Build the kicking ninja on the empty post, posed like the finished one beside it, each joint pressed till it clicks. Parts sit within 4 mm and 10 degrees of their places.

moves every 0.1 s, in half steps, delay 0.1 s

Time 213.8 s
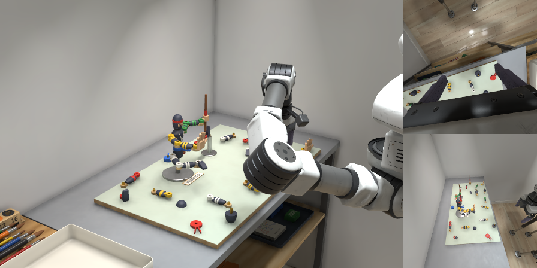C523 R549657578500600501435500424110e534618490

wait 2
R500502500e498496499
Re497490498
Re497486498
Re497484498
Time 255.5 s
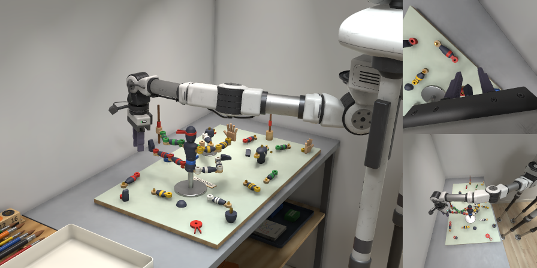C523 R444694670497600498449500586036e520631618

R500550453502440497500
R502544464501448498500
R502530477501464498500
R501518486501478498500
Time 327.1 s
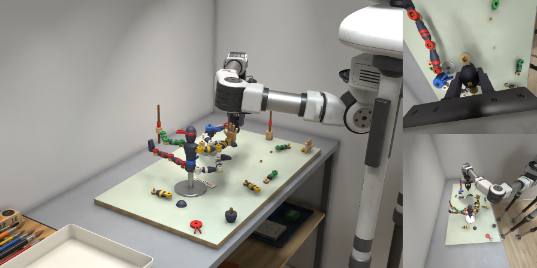C523 R526678709501600501584500445035e521622617

R415472527
R420484520
R426494515499500502500
R444500508
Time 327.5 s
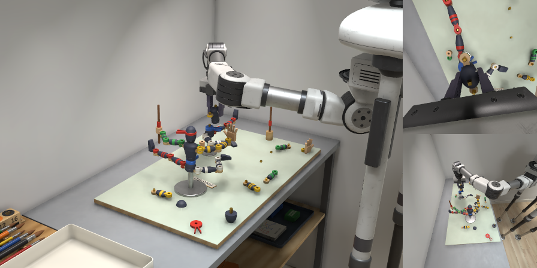C523 R508674713501600501584500445035e522621623

R466502505
R484502501500500503500
hold
R500500500499500502500
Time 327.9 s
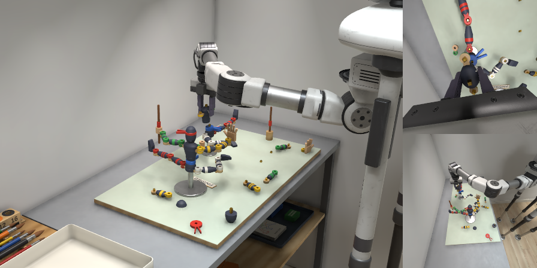C523 R504674714500600501584501445035e522621625

hold
hold
R509504502
R516506505
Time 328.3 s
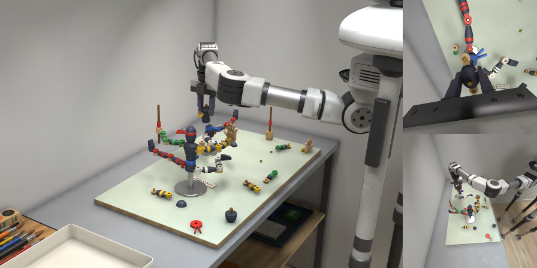C523 R504675714499600500584501445035e522621625

R516508505
R510508503
R506510502
R502512501
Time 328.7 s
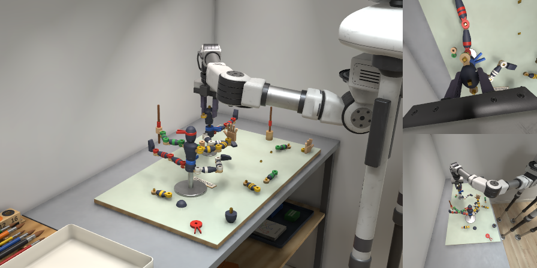C523 R507677715499600500584501446035e522622625

R500514500
R500514500
hold
hold
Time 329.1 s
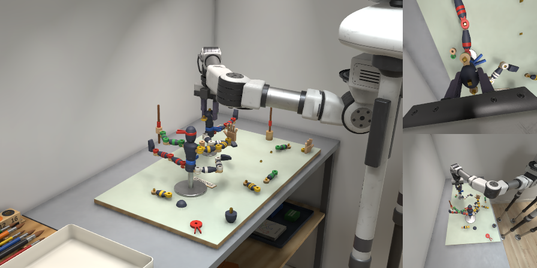C523 R507679715499600500584501445035e522623625

R500502500
hold
R500506500
R500512500
R500518500
R500526500
R500528500
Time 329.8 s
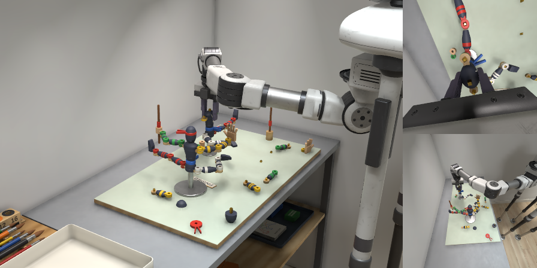C523 R507679715499600500584501445035e522623625

R500532500
hold
hold
R498526499
R500518500
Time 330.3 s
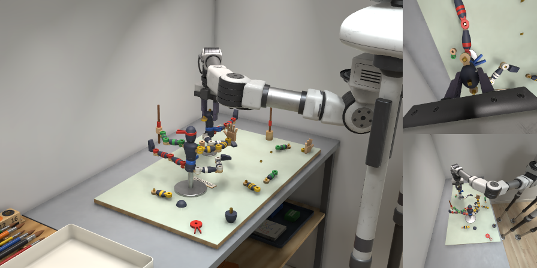C523 R507679715499600501584501445035e522623625

R500510500
R500504500
R500500500
R500498500
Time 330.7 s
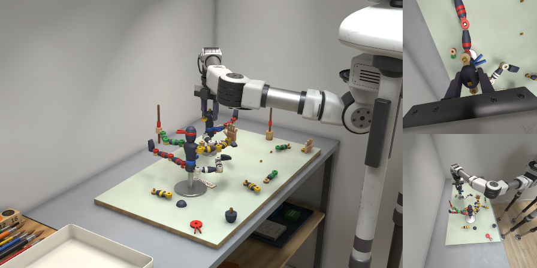C523 R507679715499600500584501445035e522623625

hold
hold
R500498500498500499510
hold
hold
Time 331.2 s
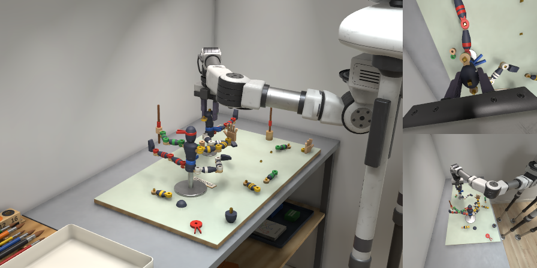C523 R507679715500600500584500445035e522623625

hold
hold
hold
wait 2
R500486500
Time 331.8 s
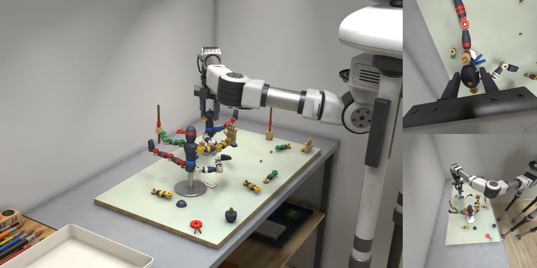C523 R507679715500600499584500445045e522623625

R500470500
R500454500
R502446501
R510456503500502500500
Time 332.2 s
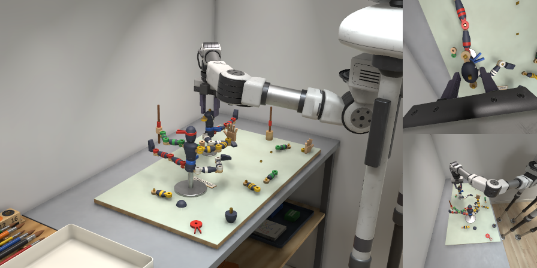C523 R507672715500600500584500445045e523618626

R525472506500504500492
R554494510500508500500e502502501
R580514512500514500500
R599538511500518500500
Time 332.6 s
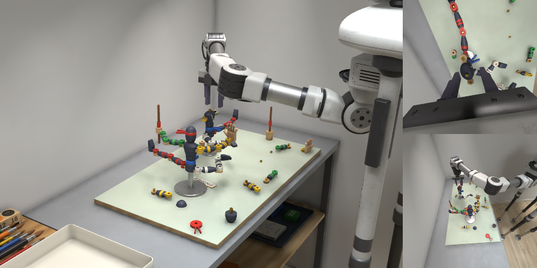C523 R515667716499600500581500442043e523618626

R607554510501518498500
R608568508501518498500
R606572509501518498500
R604574510498518499500
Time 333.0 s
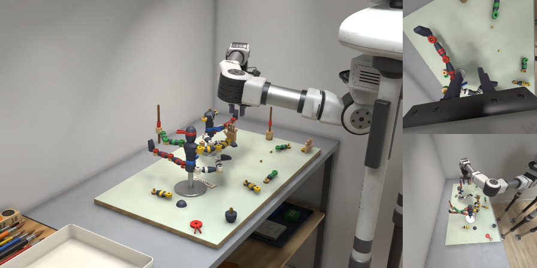C523 R538679718499600500572501431037e523624629

R604574510498518499500
R603574509500520500500
R598572508501518498500
R586564509501516498500
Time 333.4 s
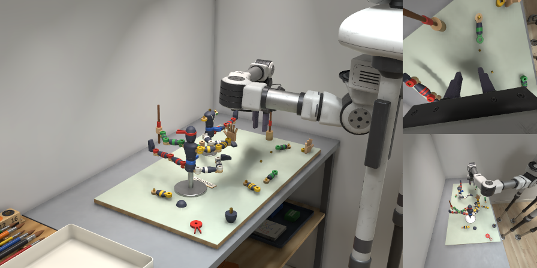C523 R560695720499600500562500422037e525631638

R571554508500512500500
R549536504500508500500
R530520503501506498500
R512510501
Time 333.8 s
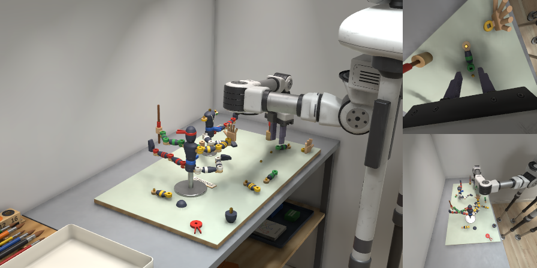C523 R574705722500600500556500417037e528635644

hold
hold
hold
hold
R499510502
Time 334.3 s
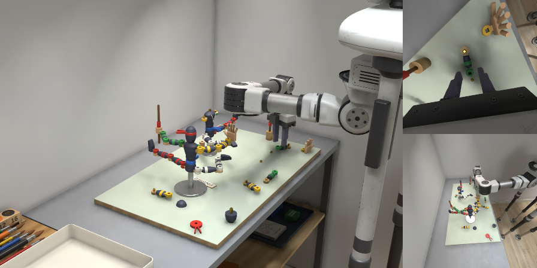C523 R574706722500600500555500416037e528636644

R500522503499502502500
R500526503
R500520500
R500510500
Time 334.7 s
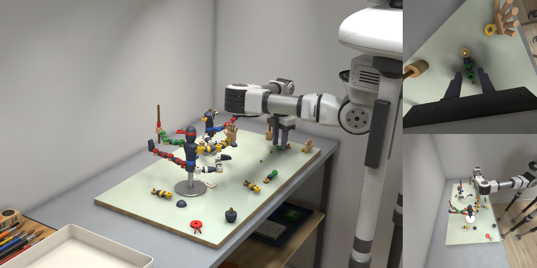C523 R574711722500600500554500416037e528638646

R500502500
R500500500
R500500500500500500463
hold
hold
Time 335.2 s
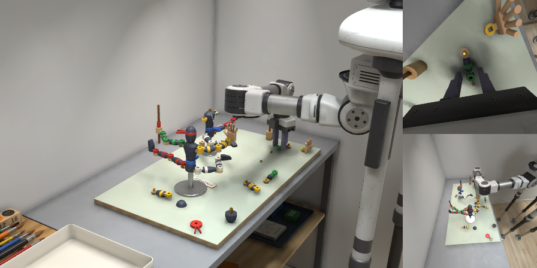C523 R574711722500600500554500416035e528638646

hold
hold
hold
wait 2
R500488500
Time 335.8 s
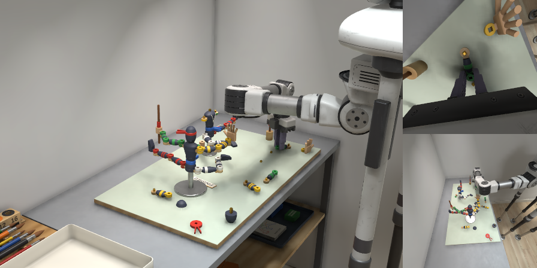C523 R574711722500600500554500416018e528638646

R496474499500498500500e498494496
R483460500501494498500
R467450501501486498500
R442440504500476500500
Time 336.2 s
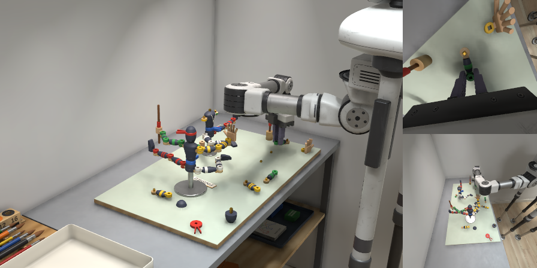C523 R571703722500600501558500419018e527635643

R422434504500468500500
R412430505500464500500
R406430505500462500500
R406432505500462500500
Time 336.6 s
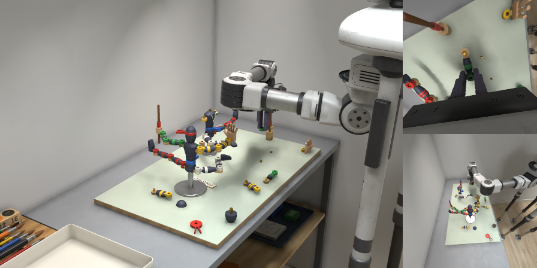C523 R553689723501600501577500436018e525627637

R405434504500462500500
R403436503499462502500
R400440503499462502500
R403450500500464500500
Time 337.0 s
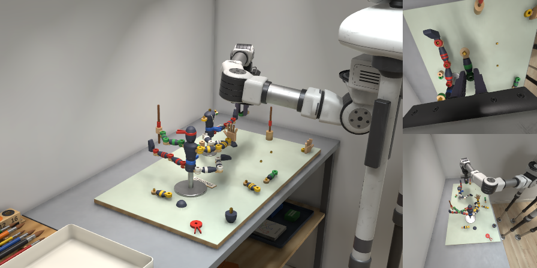C523 R532675724500600500592500461018e524620634

R406462495500466500500
R418474494499472502500
R430484493499476502500
R450494493499484502500
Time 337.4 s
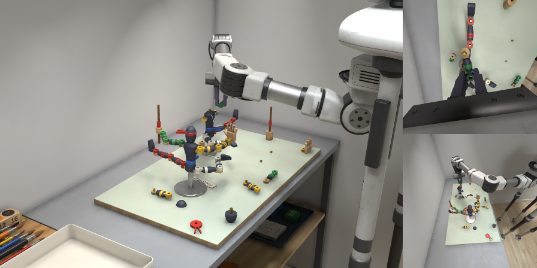C523 R514668723501600500598499482018e525618633

R469500495499490502500
R484500498
R496500499
hold
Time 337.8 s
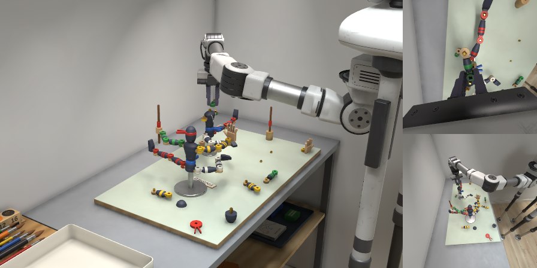C523 R510668722500600499599500486018e525617633

hold
hold
R507508508500498500500
R513516512499498502500
R515518514
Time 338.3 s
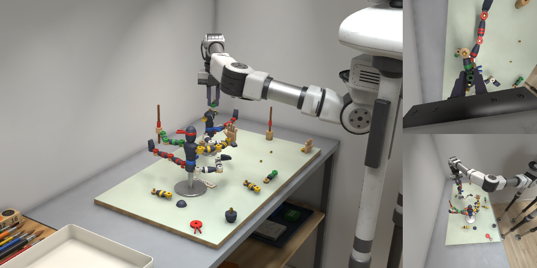C523 R511670723500600499599500487018e525618635

R513516510
R506514505
R502514501
R500514500
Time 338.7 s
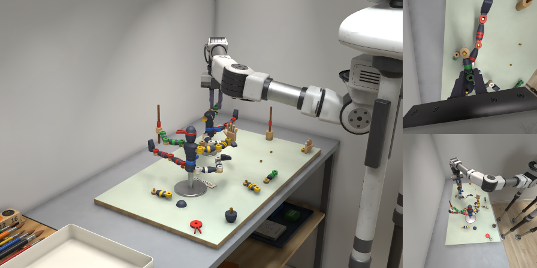C523 R513673725499600499599500487018e525619636

R500514500
R500510500
hold
R500502500498498499500
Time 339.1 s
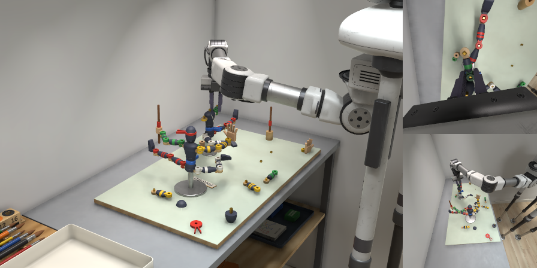C523 R513675725499600499599501487018e525620635

hold
hold
R501510498
R500516500
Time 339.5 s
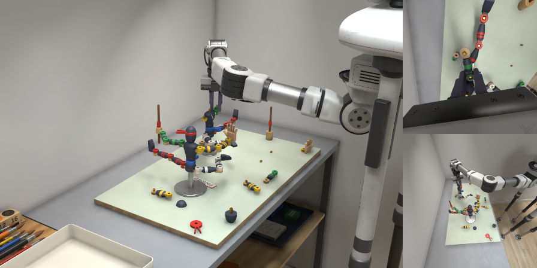C523 R513675725499600499599500488018e525620636

R500522500
R500528500
R501530498
R501532498
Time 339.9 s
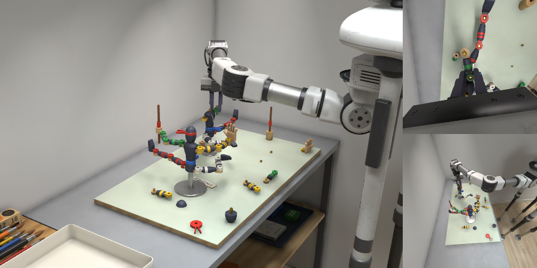C523 R513676725499600499599501488019e525621636

hold
hold
R500520500
R500514500
R501506498
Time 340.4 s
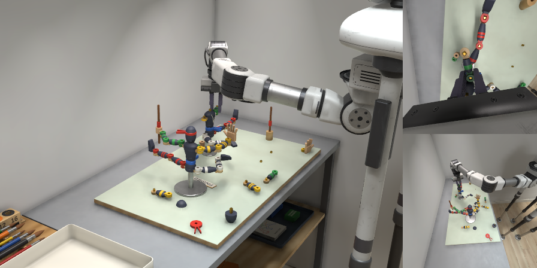C523 R513676725499600499599501488018e525621636

R501500498
R500498500
R500496500
hold
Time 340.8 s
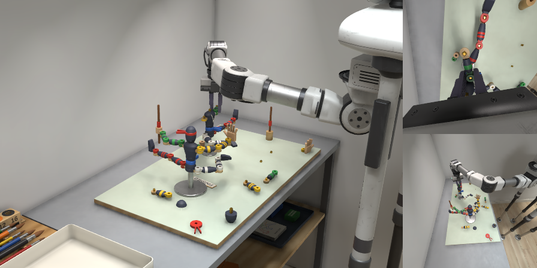C523 R513676725500600499599500488018e525621636

hold
R502496501500500500510
R502496501500500500507
hold
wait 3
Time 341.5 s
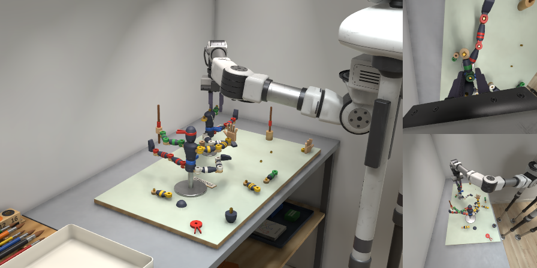C523 R513675725500600499599500488025e525620636

hold
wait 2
R501488498
R502474497500502500511
R510466490
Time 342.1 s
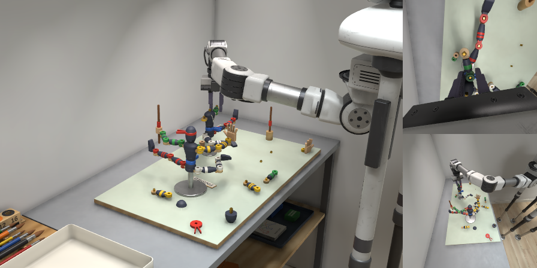C523 R513673725500600499599500488025e525619636

R521468478500504500500
R534482461500508500500e489494462
R545498446500514500500
R554520430500516500500
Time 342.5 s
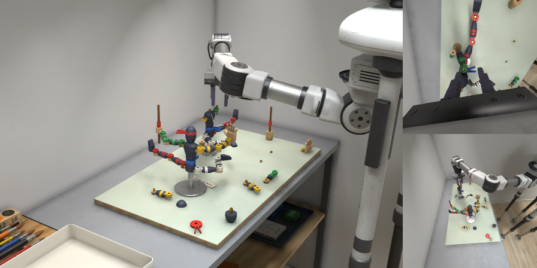C523 R519668719499600499599500483036e523617627

R561540421500518500500
R564554413500520497500
R565558412500520497500
R563560412501522498500
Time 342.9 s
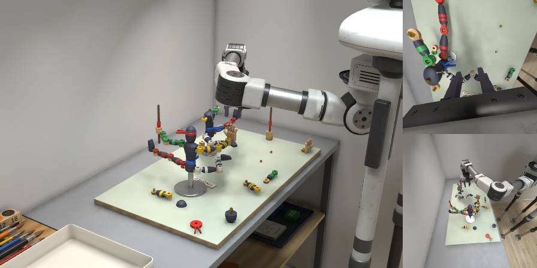C523 R531677701499600499595501469036e520621610

R563562412501522498500
R563564412498522499500
R563564415498520499500e504538431
R561564414500520497500
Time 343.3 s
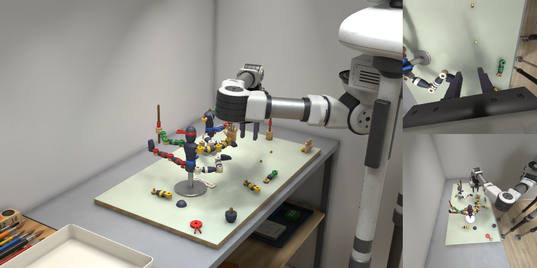C523 R545690683499600500589501454036e521628594

R559562417500520497500
R551552428500518500500
R542542444500514500500
R529530461498510499500
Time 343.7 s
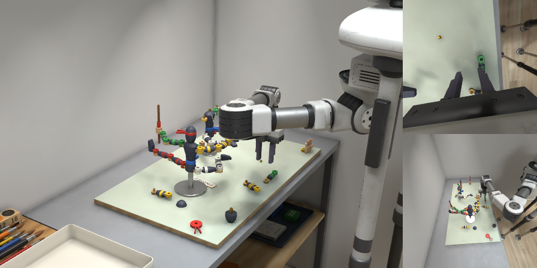C523 R556703666499600500582501443036e523633582

R518518476500506497500
R508508489
R502502497500500500500
hold
